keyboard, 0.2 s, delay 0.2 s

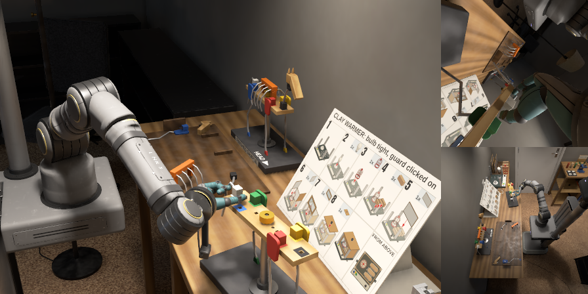R 27 559 928, 83 18 53, -56 9 83, 26, tips 13 12 104, 13 65 105, 6 36 62. Base. Camera 761, 0 44 90, 100 0 0

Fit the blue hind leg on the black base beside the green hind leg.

> a4 r17 w4 e1 j1
